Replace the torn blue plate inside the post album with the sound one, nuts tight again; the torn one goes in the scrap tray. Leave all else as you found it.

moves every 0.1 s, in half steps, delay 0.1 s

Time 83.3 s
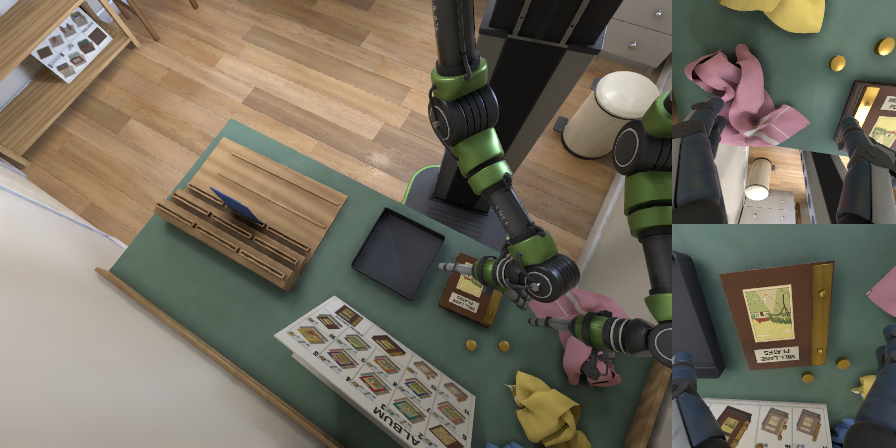C569 R564734292500600500590500456126t500403631i512596632m488596633e545655360 L604725261500600500410500543120t500570646i512432647m488432647e629663340

Rt500512509i500488508m500488508 Lt500489499i500510499m500510499
Rt500503502i500497501m500498501 Lt500489500i500511500m500511500
Rt500510505i500493504m500493504 Lt500488500i500511500m500511500
Rt500503501i500499500m500499500 Lt500488500i500512500m500512500
Rt500510505i500493504m500492504 Lt500488497i500511497m500511497
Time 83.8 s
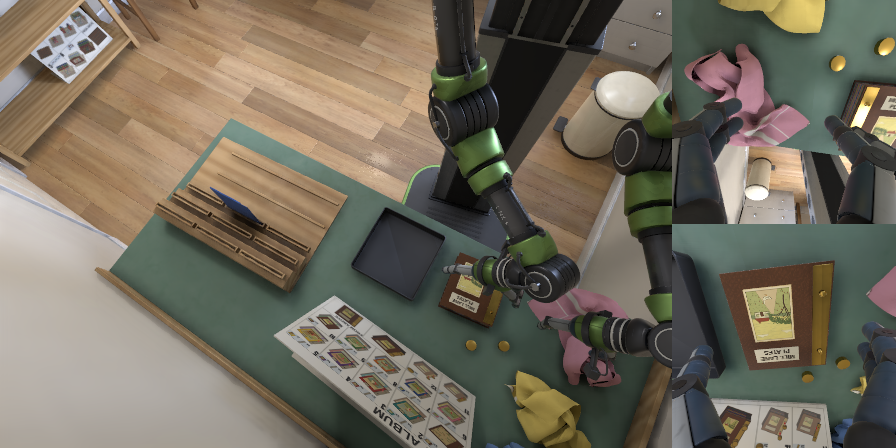C569 R564734292500600500590500456126t500416639i512584640m488584640e545655360 L604725261500600500410500543084t500551646i512450647m488450647e629663340

Rt500517507i500488506m500487506 Lt500488493i500512493m500512493
Rt500523508i500483507m500483507 Lt500487487i500513487m500513487
Rt500495499i500504498m500505498 Lt500488487i500512487m500512487
Rt500485495i500508497m500509497 Lt500489491i500510491m500511491
Rt500484494 Lt500490496i500510496m500510496
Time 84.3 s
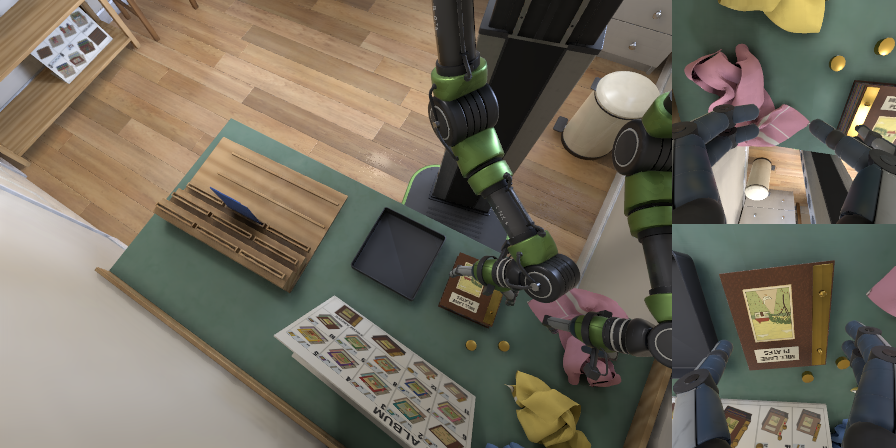C569 R564734292500600500590500456126t500420642i512581642m488581642e545655360 L604725261500600500410500543042t500530631i512471632m488471632e629663340

Lt500491498i500509498m500509498
Li500506499m500506499
Lt500494500i500505500m500505500
Lt500499500i500501500m500501500
Lt500497498i500503499m500502499
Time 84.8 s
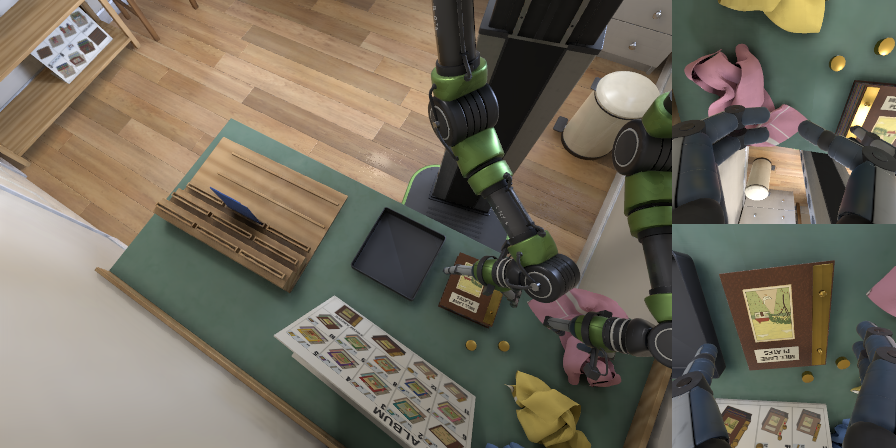C569 R564734292500600500590500456126t500416640i512582641m488583642e545655360 L604725261500600500410500543024t500521629i512480630m488480630e629663340

Lt500499500i500501500m500501500
Lt500496498i500502499m500503499
Lt500495498i500503499m500504499
Lt500499500i500501500m500501500
R499500501 Lt500499500i500502500m500501500
R497512503 Lt500502502i500500501m500499501
R497524503499500499500
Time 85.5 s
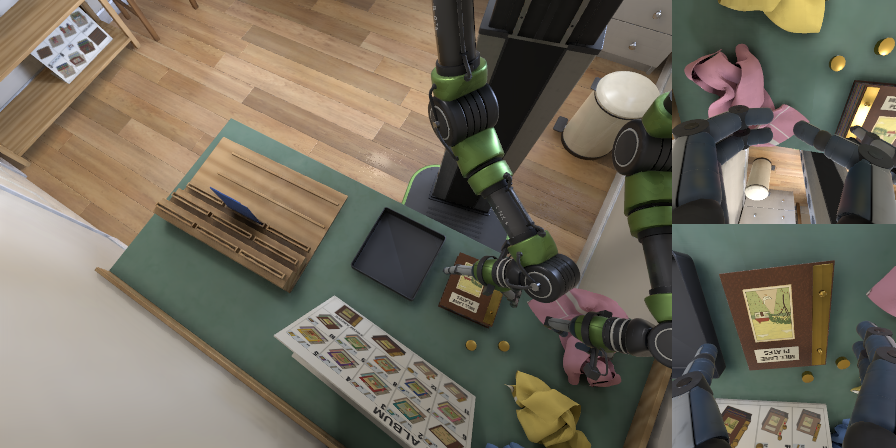C569 R564734292500600500590500456126t500416640i512582641m488583642e545655360 L604725261500600500410500543019t500518628i512482630m488482630e629663340

R496536504
R496542501497498497500
R496540501
R497534503
R497528503
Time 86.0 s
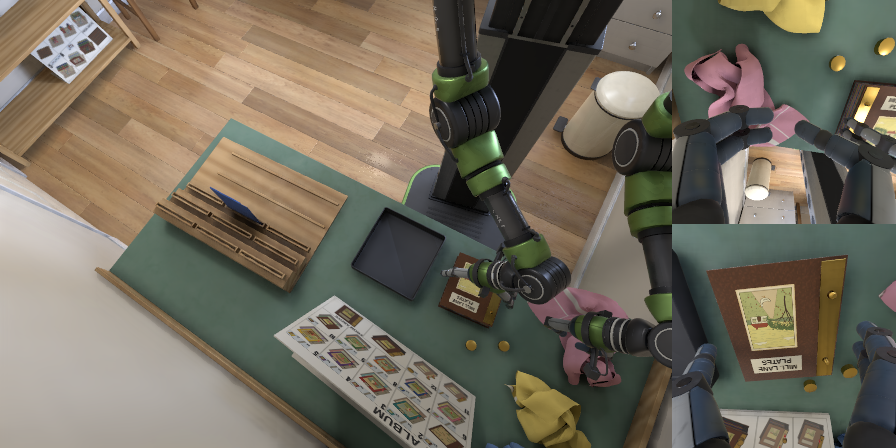C569 R563742292501600499590499457126t500416640i512582641m488583642e546654358 L604725261500600500410500543021t500519629i512481631m488481630e629663340

R498522504
R500514503
hold
hold
hold
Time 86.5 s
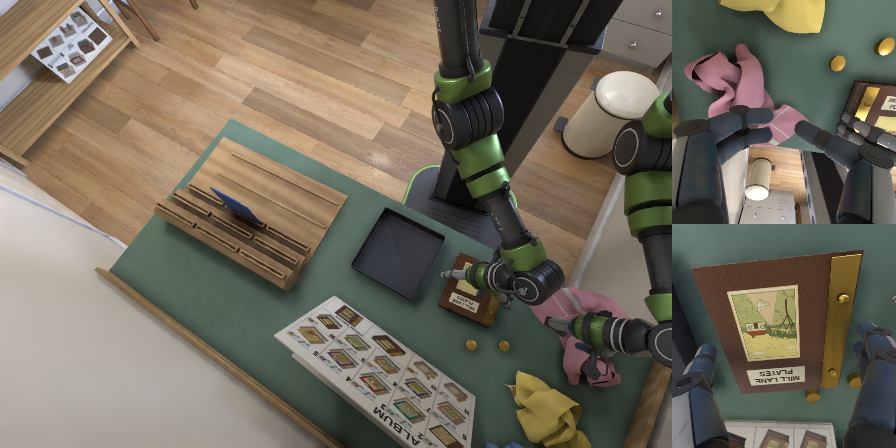C569 R563746292501600499590499457126t500416640i512582641m488583642e546653357 L604725261500600500410500543021t500519629i512481631m488481630e629663340

hold
Rt500508505i500493505m500491505
R499500501t500511505i500489505m500487505
Rt500512504i500488504m500487504
Rt500511502i500487502m500490502
Rt500504502i500498501m500497501
Rt500507503i500496502m500495502
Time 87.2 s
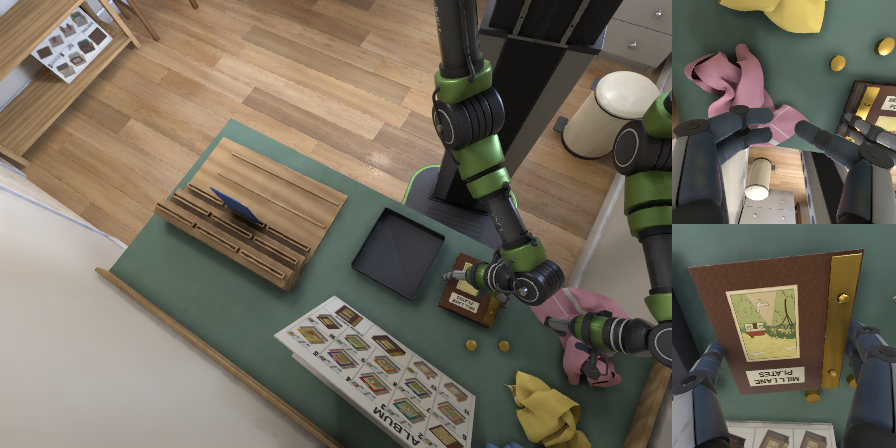C569 R563746292501600499590499457126t500425644i512573646m488573645e546653357 L604725261500600500410500543021t500519629i512481631m488481630e629663340

Rt500511505i500493504m500492504
hold
Rm500491503
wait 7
R500496503
R500492503
R500488503
R500484503
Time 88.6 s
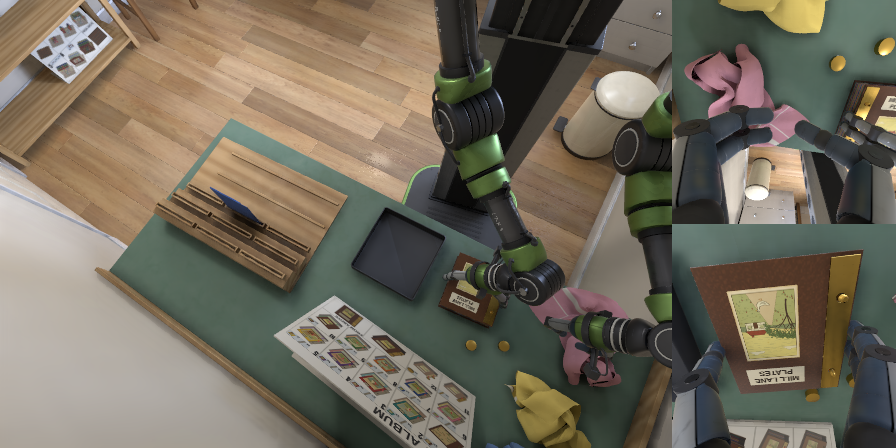C569 R563745292501600499590499457126t500425645i512573646m488573646e546654357 L604725261500600500410500543021t500519629i512481631m488481630e629663340

R500482503
R499478501
R497476503
R497478503
R498484504
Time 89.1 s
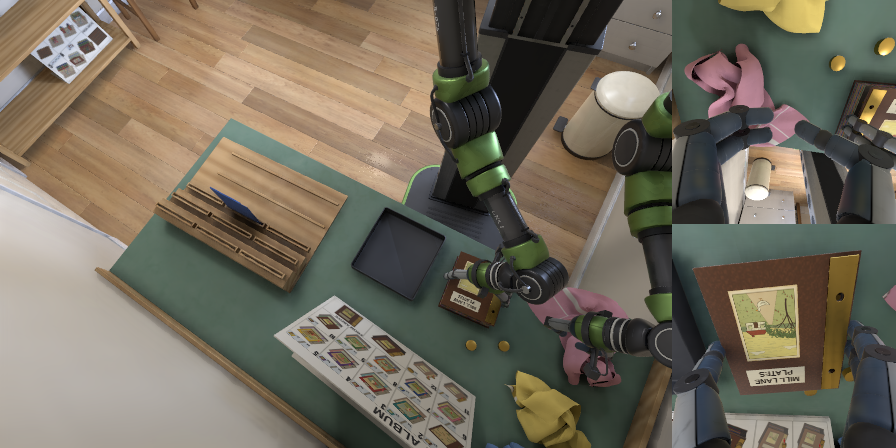C569 R563742292501600499590499457126t500426645i512573647m488573646e545655359 L604725261500600500410500543021t500519629i512481631m488481630e629663340

hold
hold
hold
hold
R487494504
R474488507501498499500
